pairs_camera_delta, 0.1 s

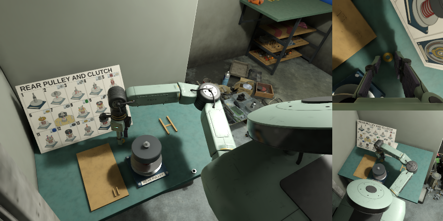R -204 125 1015, -7 70 71, 14 -70 71, 36. Base. Camera 1699, 7 -70 -71

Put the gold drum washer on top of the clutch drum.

position x=-1 y=+7 z=+7 rotation rx=+0.0 ry=+0.0 rz=+0.1
